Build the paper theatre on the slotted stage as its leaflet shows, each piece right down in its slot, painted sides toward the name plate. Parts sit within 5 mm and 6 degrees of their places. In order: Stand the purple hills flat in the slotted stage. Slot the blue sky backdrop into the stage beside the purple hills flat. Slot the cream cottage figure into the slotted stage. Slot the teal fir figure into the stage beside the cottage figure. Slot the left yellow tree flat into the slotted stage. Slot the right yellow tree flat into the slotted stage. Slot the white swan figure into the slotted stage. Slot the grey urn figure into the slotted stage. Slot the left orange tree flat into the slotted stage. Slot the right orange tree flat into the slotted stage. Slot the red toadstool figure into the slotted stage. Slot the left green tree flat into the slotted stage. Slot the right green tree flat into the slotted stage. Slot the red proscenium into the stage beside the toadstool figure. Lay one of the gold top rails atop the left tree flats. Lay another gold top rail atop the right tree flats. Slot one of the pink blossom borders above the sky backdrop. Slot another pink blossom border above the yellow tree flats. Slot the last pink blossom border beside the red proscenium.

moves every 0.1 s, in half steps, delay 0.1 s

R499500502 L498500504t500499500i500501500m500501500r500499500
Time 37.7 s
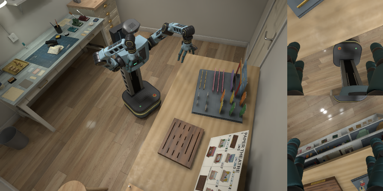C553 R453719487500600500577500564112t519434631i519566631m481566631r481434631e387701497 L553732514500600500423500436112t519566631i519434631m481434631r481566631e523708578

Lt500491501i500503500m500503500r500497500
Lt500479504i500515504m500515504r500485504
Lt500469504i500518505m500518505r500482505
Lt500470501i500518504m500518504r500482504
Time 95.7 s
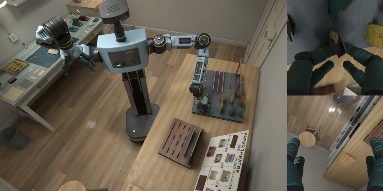C553 R401635399500600500600500508112t519434631i519566631m481566631r481434631e352617445 L575776416537592487587461470000t519518631i519502625m481490631r481522631e569677482

Lt500496500
Lt500495500
hold
L497494501
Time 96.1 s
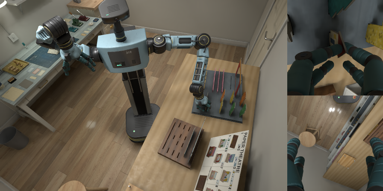C553 R401635399500600500600500508112t519434631i519566631m481566631r481434631e352617445 L575776416537592487587461470000t519517632i519503624m481490631r481522631e569677482

L497488501
L497480501
L498472504
L498466504501498498500
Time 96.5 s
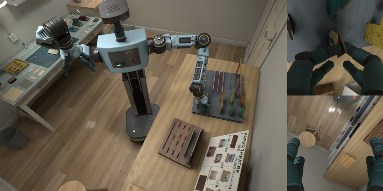C553 R401635399500600500600500508112t519434631i519566631m481566631r481434631e352617445 L575774416537592487587461470000t519516632i519503624m481490631r481522631e569677482

L498464504
L497470501
L499480502500500500500
hold
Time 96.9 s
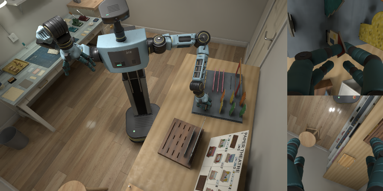C553 R401635399500600500600500508112t519434631i519566631m481566631r481434631e352617445 L575769417537592488587461471000t519516632i519503624m481490631r481522631e568676485

hold
hold
L484494491
L468490478
L447484459498502499500
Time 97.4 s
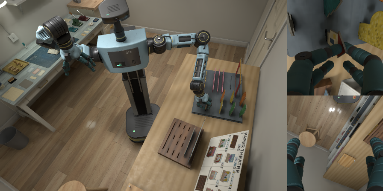C553 R401635399500600500600500508112t519434631i519566631m481566631r481434631e352617445 L574768416537592488587461470000t519516632i519503624m481490631r481522631e568676486

L430478444499506497500
L415472429499508497500
L404466418499510497500
L399462407499510497500
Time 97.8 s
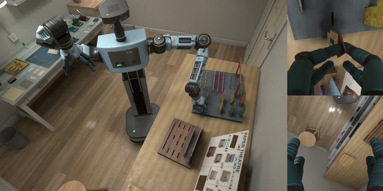C553 R401635399500600500600500508112t519434631i519566631m481566631r481434631e352617445 L565765408538592486586460469000t519516632i519503624m481490631r481522631e568677478

L402462402499510497500e477508391
L404464396497512497500e467506385
L408468391497512497500e460502387
L412480387497512497500e448504384
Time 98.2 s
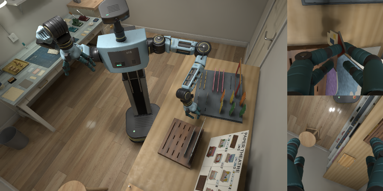C553 R401635399500600500600500508112t519434631i519566631m481566631r481434631e352617445 L549760392538591484584458464000t519516632i519503624m481490631r481522631e565679461

L417494384497512497500
L422512389496510498500
L431526399496510498500
L445540422
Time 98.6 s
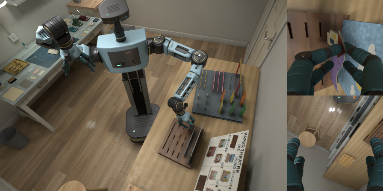C553 R401635399500600500600500508112t519434631i519566631m481566631r481434631e352617445 L535758373539590481580457459000t519516632i519503624m481490631r481522631e556681442

L462548446498506499500
L478544469
L491536485
L497522497
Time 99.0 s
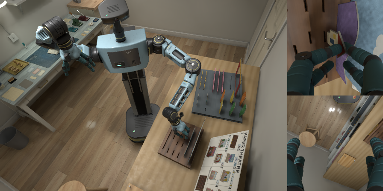C553 R401635399500600500600500508112t519434631i519566631m481566631r481434631e352617445 L528765362539590479579456457000t519516632i519503624m481490631r481522631e546685432

hold
L501504503
hold
hold
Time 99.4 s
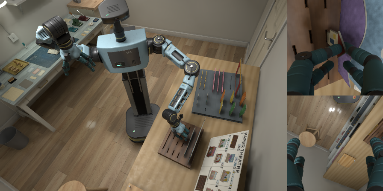C553 R401635399500600500600500508112t519434631i519566631m481566631r481434631e352617445 L527768361538590479579456457000t519516632i519503624m481490631r481522631e545687431

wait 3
L501498503
hold
hold
L499502502
L499506502
L499510502
